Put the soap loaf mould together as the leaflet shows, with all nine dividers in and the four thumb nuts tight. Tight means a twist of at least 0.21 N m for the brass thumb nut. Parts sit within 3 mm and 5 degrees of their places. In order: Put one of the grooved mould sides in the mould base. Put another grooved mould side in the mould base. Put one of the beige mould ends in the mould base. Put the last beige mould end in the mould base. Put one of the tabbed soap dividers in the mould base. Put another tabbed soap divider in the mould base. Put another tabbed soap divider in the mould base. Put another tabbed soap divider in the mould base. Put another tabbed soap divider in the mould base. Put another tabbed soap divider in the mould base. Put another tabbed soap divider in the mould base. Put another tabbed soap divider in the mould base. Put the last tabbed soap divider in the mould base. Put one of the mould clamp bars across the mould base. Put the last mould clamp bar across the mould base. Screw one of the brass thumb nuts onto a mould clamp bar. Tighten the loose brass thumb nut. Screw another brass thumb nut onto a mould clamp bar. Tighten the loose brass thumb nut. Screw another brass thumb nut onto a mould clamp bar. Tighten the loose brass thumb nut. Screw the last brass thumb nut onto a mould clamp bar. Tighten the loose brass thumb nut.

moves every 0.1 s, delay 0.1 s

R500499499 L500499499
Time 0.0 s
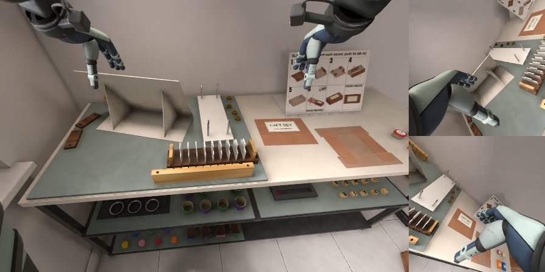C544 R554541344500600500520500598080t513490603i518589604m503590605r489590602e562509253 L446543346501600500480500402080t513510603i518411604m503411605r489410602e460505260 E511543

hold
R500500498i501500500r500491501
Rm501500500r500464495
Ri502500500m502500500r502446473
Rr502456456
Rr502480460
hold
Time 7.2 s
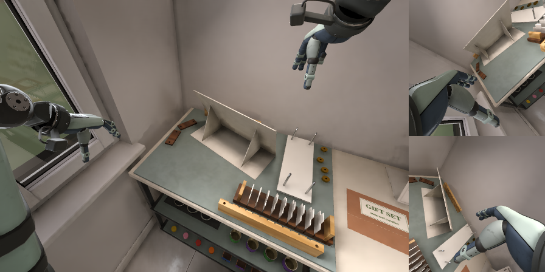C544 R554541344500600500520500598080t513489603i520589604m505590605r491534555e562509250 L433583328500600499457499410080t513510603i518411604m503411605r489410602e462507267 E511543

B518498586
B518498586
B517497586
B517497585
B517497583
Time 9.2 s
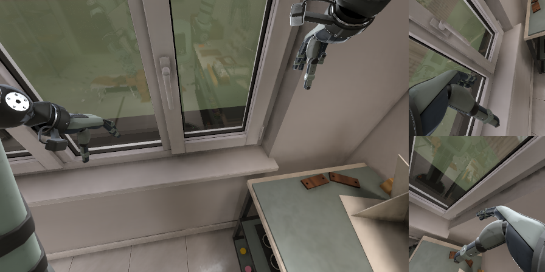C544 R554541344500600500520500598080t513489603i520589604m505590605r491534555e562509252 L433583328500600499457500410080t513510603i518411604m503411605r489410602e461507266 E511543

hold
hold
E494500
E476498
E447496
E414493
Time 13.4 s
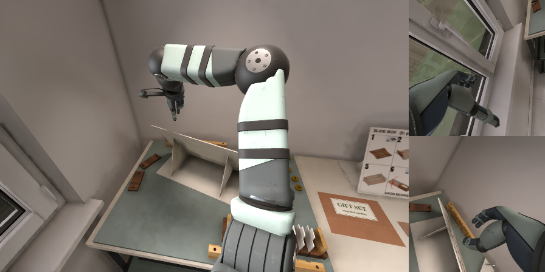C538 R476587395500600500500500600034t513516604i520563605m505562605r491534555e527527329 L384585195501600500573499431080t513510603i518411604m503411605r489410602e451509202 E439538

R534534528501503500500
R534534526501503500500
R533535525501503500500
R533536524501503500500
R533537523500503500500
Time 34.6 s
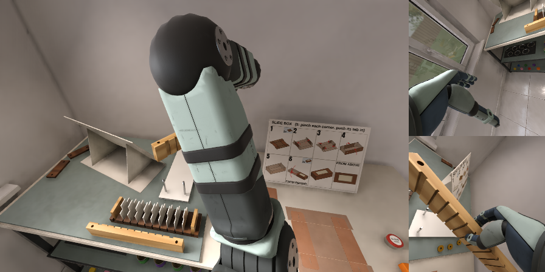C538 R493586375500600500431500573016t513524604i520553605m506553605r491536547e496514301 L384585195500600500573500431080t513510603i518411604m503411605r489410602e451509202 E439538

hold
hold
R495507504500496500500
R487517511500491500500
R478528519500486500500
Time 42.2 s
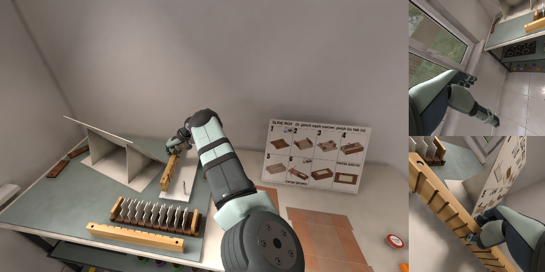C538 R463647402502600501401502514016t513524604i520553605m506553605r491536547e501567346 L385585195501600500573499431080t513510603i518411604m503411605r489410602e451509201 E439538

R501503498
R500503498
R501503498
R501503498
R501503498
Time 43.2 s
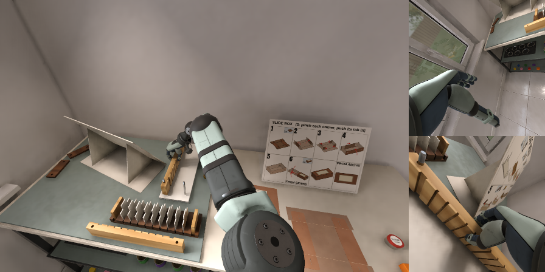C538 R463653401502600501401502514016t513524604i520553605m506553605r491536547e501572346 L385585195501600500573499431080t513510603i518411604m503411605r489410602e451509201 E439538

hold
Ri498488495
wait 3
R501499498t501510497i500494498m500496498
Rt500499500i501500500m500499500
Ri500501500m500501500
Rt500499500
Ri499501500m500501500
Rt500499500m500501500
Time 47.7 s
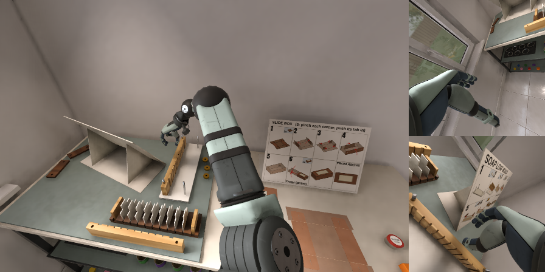C538 R460622397502600501402501518035t513515605i519563605m506563605r491534555e502544339 L384585195500600500573500431080t513510603i518411604m503411605r489410602e451509201 E439538

R487491472500517500500
R487499472500519500500
R487504473500519500500
R488507473500519500500
R488508473500519500500
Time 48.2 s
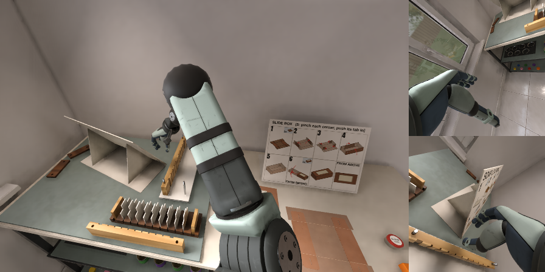C538 R454622383501600500413501549035t513515605i519563605m506563605r491534555e490531323 L385585195501600500573499431080t513510603i518411604m503411605r489410602e451509202 E439538

R488508473500519500500
R487508473501519500500
R487509472501519500500
R488509472500519500500
R488508473500519500500
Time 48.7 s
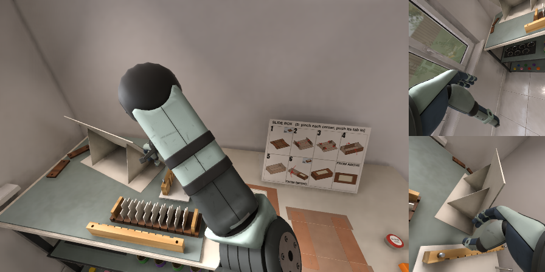C538 R447627369501600500435500576035t513515605i519563605m506563605r491534555e478528307 L385585195501600500573499431080t513510603i518411604m503411605r489410602e452509202 E439538

R489508474500519499500
R488509473500520499500
R489509473500520500500e483505472
R489509473500519500500e490503481
R490509474500519500500e494502488
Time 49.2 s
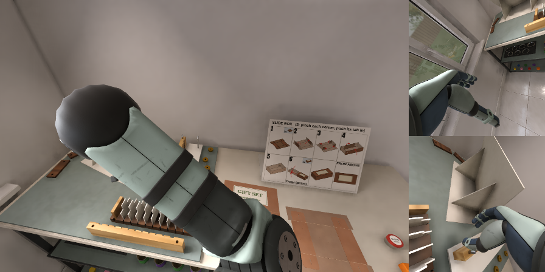C538 R441632356501600500465500594035t513515605i519563605m506563605r491534555e469530292 L385586195501600500573500431080t513510603i518411604m503411605r489410602e452509202 E439538

R490509474500519500500e495504492
R490509474501519500500e495505496
R490509473501520500500e493507499
R490509473500520500500e492509501
R491510471500518499500e491512503
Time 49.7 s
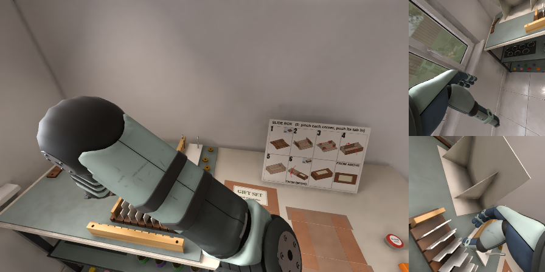C538 R435637341500600500500500600035t513515605i519563605m506563605r491534555e466532290 L385586195501600500573500431080t513510603i518411604m503411605r489410602e452509202 E439538

R491513464500513499500e491514504
R494515457500508500500e490514501
R506516455500505500500e492512500
R518515459500504500500e493508497
R520513470e494507496
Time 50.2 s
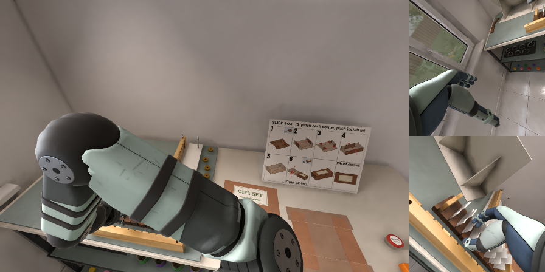C538 R435645320500600500516500599035t513515605i519563605m506563605r491534555e462537290 L385585195501600500573500431080t513510603i518411604m503411605r489410602e452509202 E439538

R516510483500501500500e496507501
R510507492e498506504
Re499503503
hold
hold
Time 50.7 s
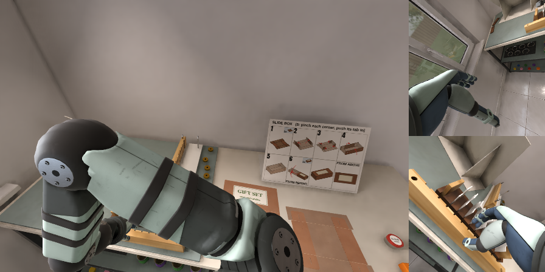C538 R439648315500600500517500599035t513515605i519563605m506563605r491534555e461539290 L385585195501600500573500431080t513510603i518411604m503411605r489410602e452509202 E439538

hold
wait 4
R502500501
R502500502
hold
hold
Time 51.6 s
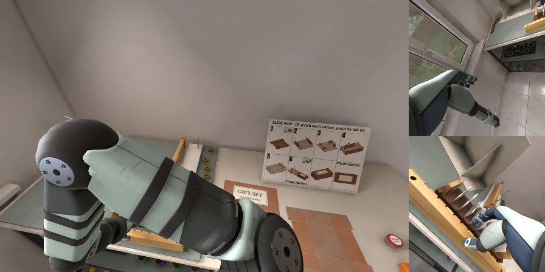C538 R439648316501600500517500599035t513515605i519563605m506563605r491534555e461539291 L385585195501600500573500431080t513510603i518411604m503411605r489410602e452509202 E439538

hold
R502508500501500501500
R502516500
R502520500501500501500
R502519501
R501515501
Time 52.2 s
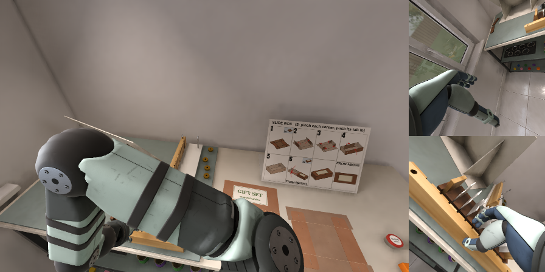C538 R440654316500600501517499599035t513515605i519563605m506563605r491534555e458546291 L385585195501600500573500431080t513510603i518411604m503411605r489410602e452509202 E439538

R501509500e496511507
R501504500
hold
hold
hold
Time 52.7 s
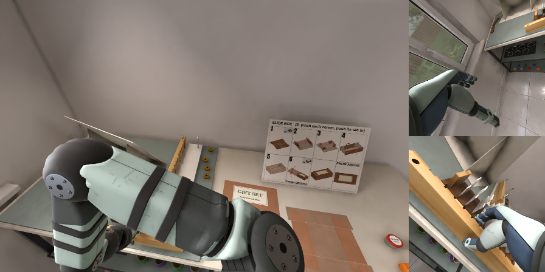C538 R440658316499600501517499599035t513515605i519563605m506563605r491534555e457549293 L385586195501600500573500431080t513510603i518411604m503411605r489410602e452509202 E439538

hold
Rt500504500i501497500m500496500
Rt500506500i501496500m500495500
Ri500496500m500495500
Rt500505500i500496500m500495500
Rt500504500i500496500m500495500
Rt500504500i500496500m500495500
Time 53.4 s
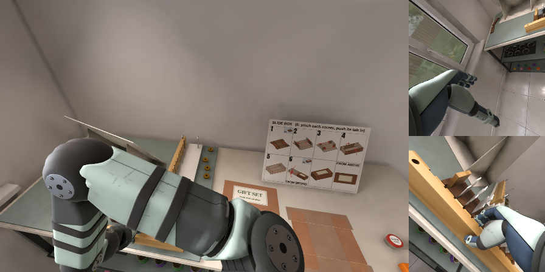C538 R440658316499600501517499599022t513522605i520557605m506555605r491534555e457549293 L385586195501600500573500431080t513510603i518411604m503411605r489410602e452509202 E439538

Rt500499500i500496500m500495500
Ri500495500m499500500
Ri500495500
Rt500503499i499500500m500498499
Rt501511498i499497499m500493498r500500499
Rt501519495i499493497m500490496r500500498
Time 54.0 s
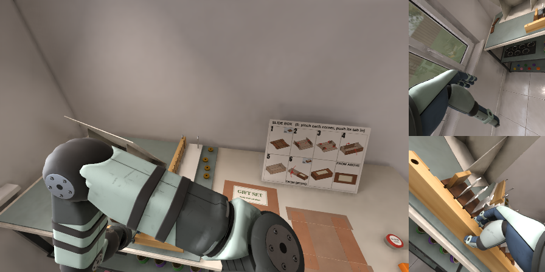C538 R440658316499600501517499599020t513521605i520553606m505554606r491534555e457549292 L385586195501600500573500431080t513510603i518411604m503411605r489410602e452509202 E439538

Rt502523492i499490496m499488495
Rt502521493r500500498
Rt502521493i498490497m499488495r500500498
Rr500500498
Rr500500498
hold
Rr500500498
R501492500
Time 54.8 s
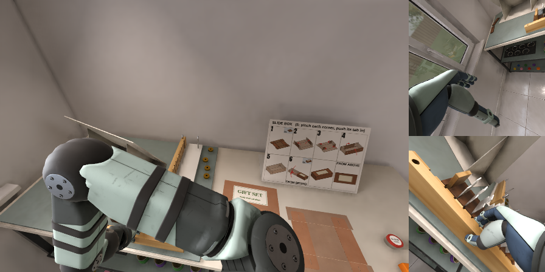C538 R440658316499600501516499599016t513523604i519553605m505553605r491534550e457549293 L385586195501600500573500431080t513510603i518411604m503411605r489410602e452509202 E439538

R501480500r500501498
R502466501
R503456502
R506455507500498500500r500501499
R509459515500496500500
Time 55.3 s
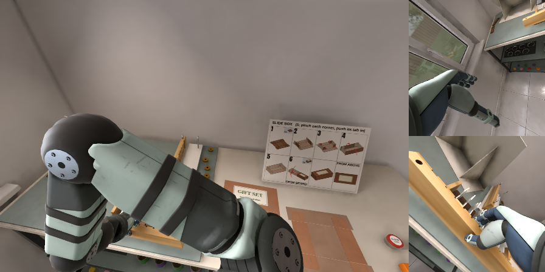C538 R441641318499600502516499599016t513523605i519553605m505552605r491535548e465534293 L385586195501600500573500431080t513510603i518411604m503411605r489410602e452509202 E439538

R513467522499492500500
R515476528499486500500
R517484531500482500500
R518490531500482500500
R519493531500482501500
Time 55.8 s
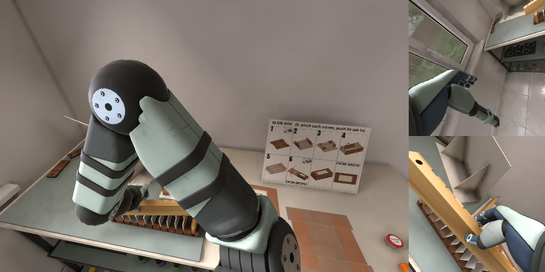C538 R448630332500600501491499600016t513523605i519553605m505552605r491535548e481523302 L385586195501600500573499431080t513510603i518411604m503411605r489410602e452509202 E439538

R518494531500481501500
R518494532500481500500t500521492r500501499
R518494532500481500500
R518494532500481500500
R518494531500481500500e558510533
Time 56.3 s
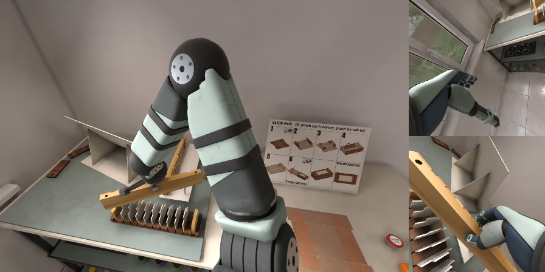C538 R457628349500600500458500591016t512523604i519553605m505552606r491536547e504522320 L385586195501600500573499431080t513510603i518411604m503411605r489410602e451509202 E439538

R518494531501481501500e559514528
R517495531501481501500
R517494531501480500500
R517494530501480500500e534511506
R517494531501481500500e518504501
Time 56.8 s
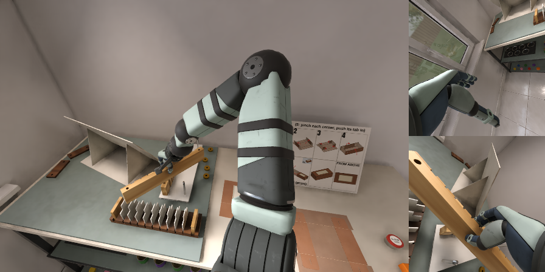C538 R466626366499600500430499571016t512523604i519553605m505552606r491536547e531528330 L384585195501600500573499431080t513510603i518411604m503411605r489410602e451509201 E439538

R518493532501481500500e506501499
R518493532501481500500e498501501
R518493531501481500500e493504504
R518494531501481500500e490507509
R518494531501481500500e489512512
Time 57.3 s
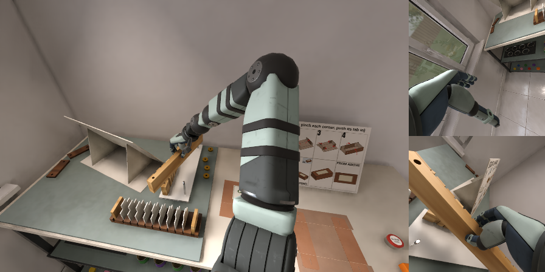C538 R475623383500600501410499543016t512523604i519553605m505552606r491536547e531530331 L384585195501600500573499431080t513510603i518411604m503411605r489410602e451509202 E439538

R518495531500482500500e490518516
R517496529500482500500e496524518
R515501523501486500500
R511508516501491501500
R506511508
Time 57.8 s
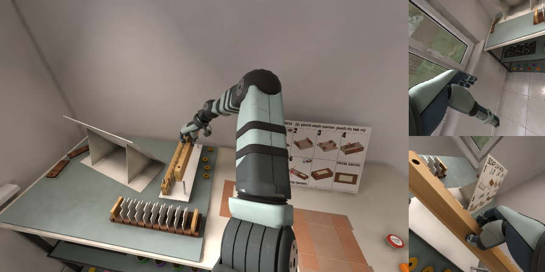C538 R483624397499600501401499517016t512523604i519552605m505552606r491536547e530541339 L384585195501600500573499431080t513510603i518411604m503411605r489410602e451509201 E439538

R502511502500499500500
R500507499
hold
hold
hold
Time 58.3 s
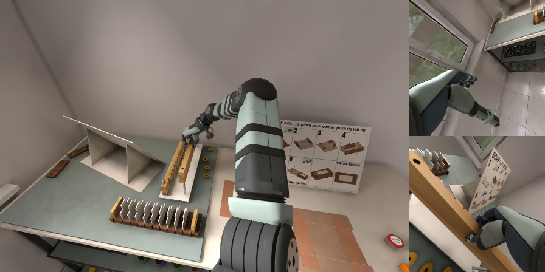C538 R484628399499600501401499516016t512523604i519552605m505552606r491536547e530544341 L384585195501600500573499431080t513510603i518411604m503411605r489410602e451509201 E439538

hold
hold
hold
hold
hold
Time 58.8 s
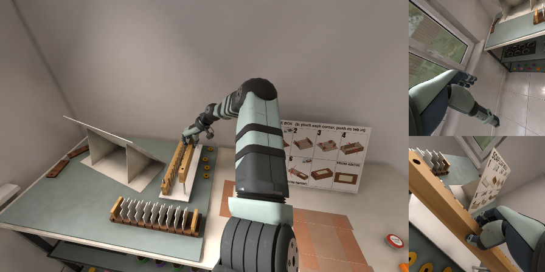C538 R484628399499600501401499516016t512523604i519552605m505552606r491536547e530544341 L384585195501600500573499431080t513510603i518411604m503411605r489410602e451509201 E439538

hold
R500497497
hold
hold
Rt502521493m500488494
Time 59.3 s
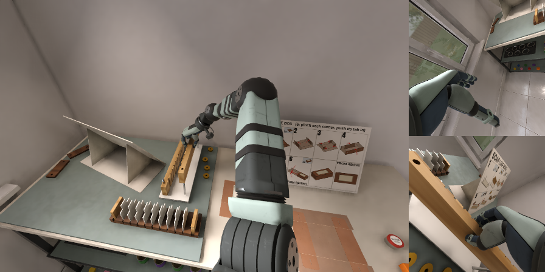C538 R483628398499600501401499516016t512523604i519552605m505552606r491536547e529543341 L384585195501600500573499431080t513510603i518411604m503411605r489410602e451509201 E439538

hold
R500498498
R500501498
R500504499501500502500
R501505499
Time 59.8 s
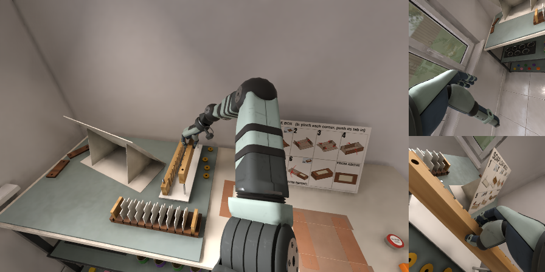C538 R483629398498600501401498516016t512523604i519552605m506552605r491536547e530544341 L384585195501600500573499431080t513510603i518411604m503411605r489410602e451509201 E439538

R501503499
hold
R500499498
R500498498
hold
hold
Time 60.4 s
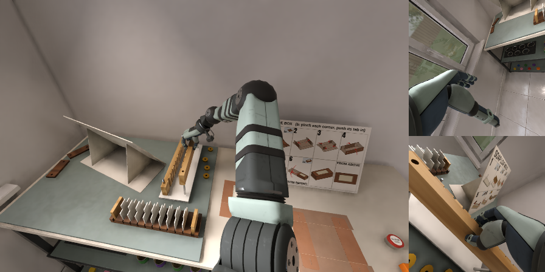C538 R483631398498600502401497516016t512523604i519552605m506552605r491536547e530545341 L384585195501600500573499431080t513510603i518411604m503411605r489410602e451509201 E439538

hold
R500500499500501500500
R500501499499501499500
R500502499
R501501499500500500500
R501501498
R501501498
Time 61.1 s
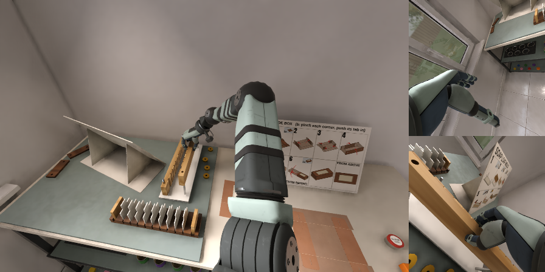C538 R483633399498600501401498517016t512523604i519552605m506552605r491536547e530547342 L384585195501600500573499431080t513510603i518411604m503411605r489410602e451509201 E439538

R501503498
R500503498
R500503498
R500504498
R501504499t503521494i500491497m498487494
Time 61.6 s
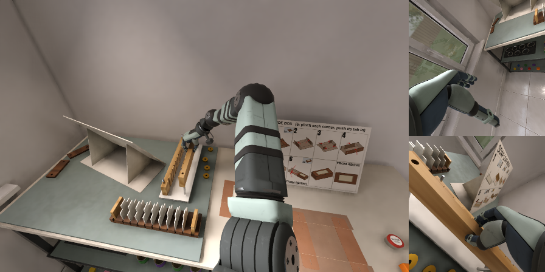C538 R483635399498600501401498517016t512523604i519552605m506552605r491536547e529548343 L384585195501600500573499431080t513510603i518411604m503411605r489410602e451509201 E439538

R500503499
R500501498
R501500498
R501499498
hold
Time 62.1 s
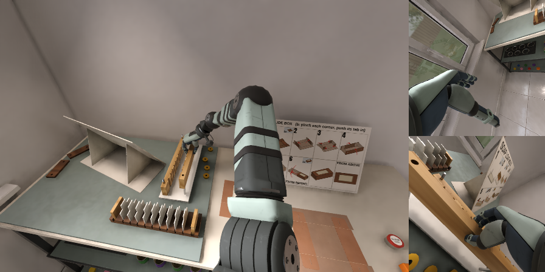C538 R483637399498600501401498517016t513523605i521552605m504552605r491536547e529549343 L384585195501600500573499431080t513510603i518411604m503411605r489410602e451509201 E439538

hold
Rt502522492i498492497m500489494
hold
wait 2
R500499498
R500501498
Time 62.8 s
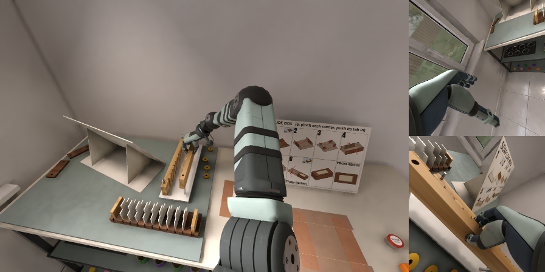C538 R483638399498600501401498517016t512523605i520552605m504552605r491536547e529550343 L384585195501600500573499431080t513510603i518411604m503411605r489410602e451509201 E439538

R500502498
R500503499
R500503499
R501503498
R501503498
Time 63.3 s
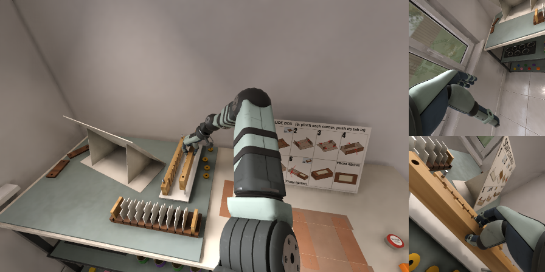C538 R483640399498600501401498517016t512523604i520552605m504552605r491536547e529551344 L384585195501600500573499431080t513510603i518411604m503411605r489410602e451509201 E439538

R500503498501501499500
R500503499
R500503499
R501504498
R500503498
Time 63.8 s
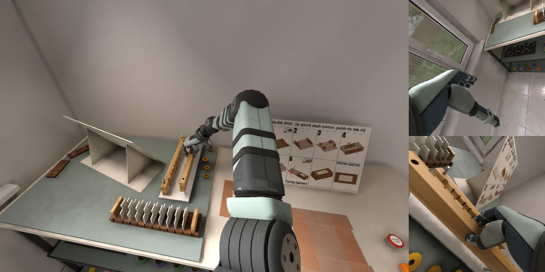C538 R483644399499600501402499517016t512523604i520552605m504552605r491536547e528553345 L384585195501600500573499431080t513510603i518411604m503411605r489410602e451509201 E439538

R500503498
R501503499500500500500
R501503499
R500503499
R500503498
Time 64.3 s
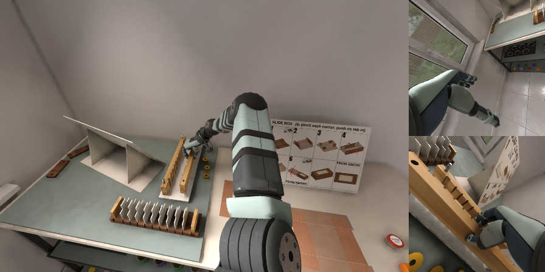C538 R483646399499600501401499517016t512523604i520552605m504552605r491536547e528555346 L384585195501600500573499431080t513510603i518411604m503411605r489410602e451509201 E439538

R501503498
R501503498
R500503498i498490497m500488495
R500503498500500499500
R501504499
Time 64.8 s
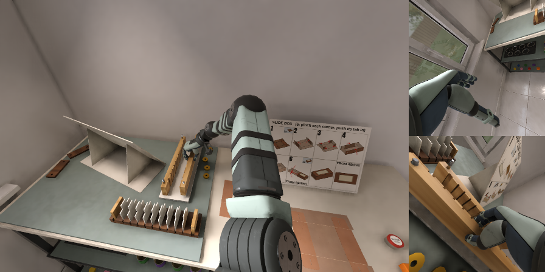C538 R483649398500600501401500517016t512523604i520552605m504553605r491536547e527557346 L384585195501600500573499431080t513510603i518411604m503411605r489410602e451509201 E439538

R500503499
R501503498
R501503498
R500503498
R500503499
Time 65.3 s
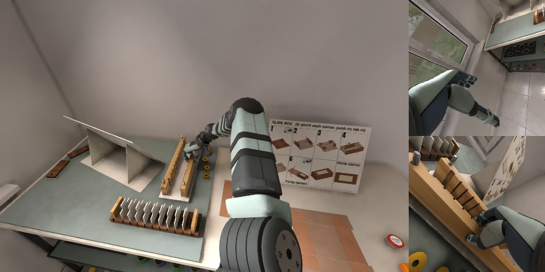C538 R483652399500600501401500517016t512523604i520552605m504552605r491536547e527559347 L384585195501600500573499431080t513510603i518411604m503411605r489410602e451509201 E439538

R501504499501500499500
R501503498
hold
hold
hold
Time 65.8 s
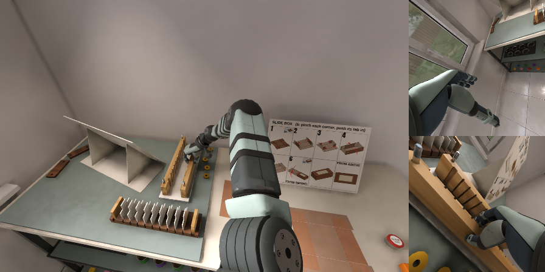C538 R483654399501600502401501517019t512521605i520553605m504554606r491536547e527560347 L384585195501600500573499431080t513510603i518411604m503411605r489410602e451509201 E439538

Rt503520493i499490496
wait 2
Rt502513497i499494498m500492497
Rt500502500i500499500m500499500
Rt500499500i500501500m500501500
hold
Ri500501500m500501500
R500499499t500499500i500501500
Rt500496500i499504500m500504500
Rt500492499i499508500m500509499r500499503
Rt501494500i500507500m500508499r500499504
Rt501498500r500499504
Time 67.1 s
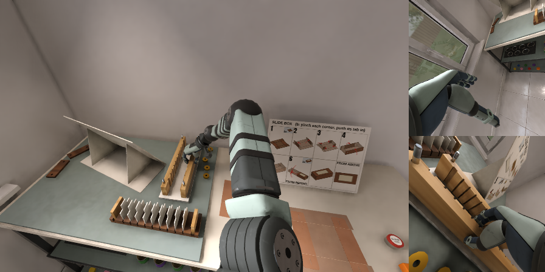C538 R483654399501600502401501517033t512515604i519561605m505562605r491535549e526560347 L384585195501600500573499431080t513510603i518411604m503411605r489410602e451509201 E439538

Rm501501500r500499505
Rr500499504
Rr500499504
hold
hold
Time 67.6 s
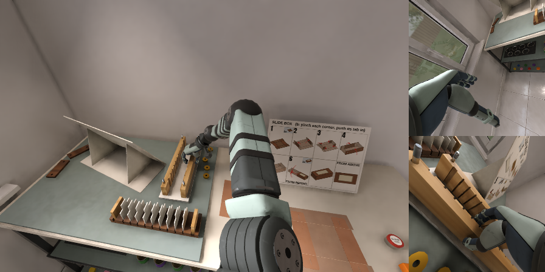C538 R483654399501600502401501517034t513516605i520562605m505563605r491534555e526560347 L384585195501600500573499431080t513510603i518411604m503411605r489410602e451509201 E439538

hold
R501495498
R501488498
R500480498
R500473499
R500471499
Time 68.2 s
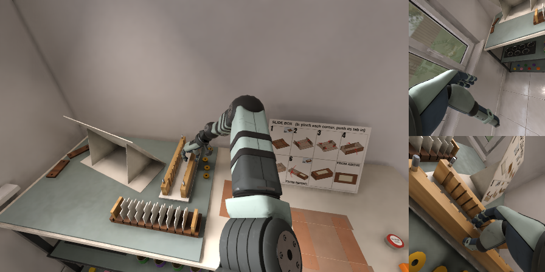C538 R483645399501600502401501517034t513516605i520562605m505563605r491534555e527555346 L384585195501600500573499431080t513510603i518411604m503411605r489410602e451509201 E439538

R501477498
R501485499
R501493499
hold
hold
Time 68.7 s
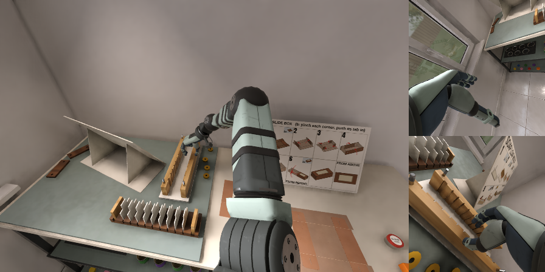C538 R483640399501600502401501517034t513516605i520562605m505563605r491534555e527550344 L384585195501600500573499431080t513510603i518411604m503411605r489410602e451509202 E439538

hold
Ri500501500
Rt500496501i499507501m499494497
Rt500487501i497516501m499482485
Rt500479500i495521500m499475468
Rt500478498i495519498m500482467
Ri495511497m501492476
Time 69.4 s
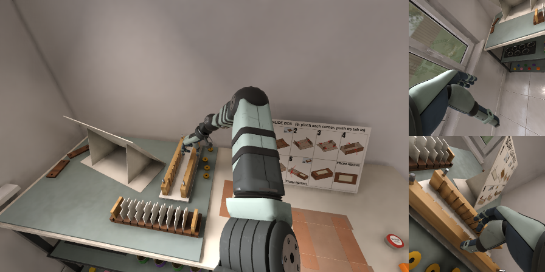C538 R483640399501600502401501517048t513500606i516582606m504540582r491534555e527550344 L384585195501600500573499431080t513510603i518411604m503411605r489410602e451509201 E439538

Rm501499488
Rm501500493
Ri500503499m500500496
hold
hold
